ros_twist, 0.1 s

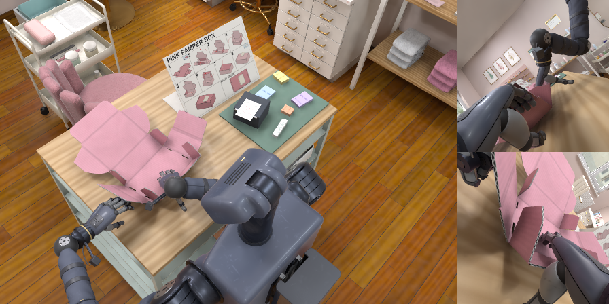R 478 -91 868, -13 -20 -97, 98 -20 -9, 96, tips 15 -33 110, 21 126 110, 4 127 111, -13 127 108, -30 122 87. L 518 94 910, 2 -70 -72, -2 72 -70, 50, tips 15 -14 124, 21 -80 126, 4 -79 125, -13 -81 122, -28 -82 109. Base. Camera -181 371 2233, 39 -44 -81, -72 -69 3

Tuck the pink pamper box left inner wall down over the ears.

right_twist: {linear: {x: 0.000, y: 0.000, z: 0.000}, angular: {x: 0.00, y: 0.00, z: 0.00}}
right_gripper: {position: 0.096}
right_thumb: {thumb_x: 0.000, thumb_y: 0.000, thumb_z: 0.000}
right_index: {index_x: 0.000, index_y: 0.000, index_z: 0.000}
right_middle: {middle_x: 0.000, middle_y: 0.000, middle_z: 0.000}
right_ring: {ring_x: 0.000, ring_y: 0.000, ring_z: 0.000}
right_little: {little_x: 0.000, little_y: 0.000, little_z: 0.000}
left_twist: {linear: {x: -0.007, y: -0.005, z: 0.005}, angular: {x: 0.00, y: 0.00, z: 0.00}}
left_gripper: {position: 0.051}
left_thumb: {thumb_x: 0.000, thumb_y: 0.000, thumb_z: 0.000}
left_index: {index_x: 0.000, index_y: 0.000, index_z: 0.000}
left_middle: {middle_x: 0.000, middle_y: 0.000, middle_z: 0.000}
left_ring: {ring_x: 0.000, ring_y: 0.000, ring_z: 0.000}
left_little: {little_x: 0.000, little_y: 0.000, little_z: 0.000}
cmd_vel: {linear: {x: 0.000, y: 0.000}, angular: {z: 0.00}}
